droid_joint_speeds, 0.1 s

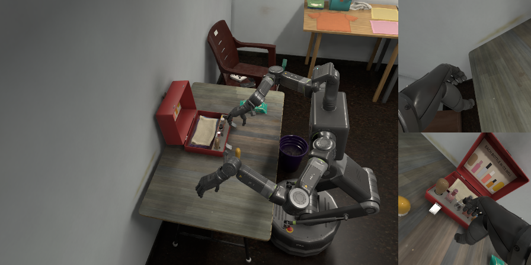R joints 88 38 -82 116 49 -84 71, 503 -92 880, 1 -1 -100, 99 11 0, 63, tips 14 8 124, 21 86 126, 4 86 125, -13 86 122, -28 89 109. L joints 83 71 -62 91 66 -74 33, 554 469 952, 0 0 -100, -97 -26 0, 55, tips 15 -12 124, 21 -82 126, 4 -82 125, -13 -83 122, -28 -85 109. Torso joints 214. Base. Camera 335 1354 2257, 19 -68 -71, -97 -24 -4

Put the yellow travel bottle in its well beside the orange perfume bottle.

[0.05, -0.50, -0.09, -0.13, -0.03, -0.05, 0.22, 0.34, 0.000, 0.000, 0.000, 0.000, 0.000, 0.000, 0.000, 0.000, 0.000, 0.000, 0.000, 0.000, 0.000, 0.000, 0.000, -0.02, 0.00, -0.01, 0.00, -0.01, 0.02, 0.01, 0.42, 0.000, 0.000, 0.000, 0.000, 0.000, 0.000, 0.000, 0.000, 0.000, 0.000, 0.000, 0.000, 0.000, 0.000, 0.000, 0.007, 0.000, 0.000, 0.00]
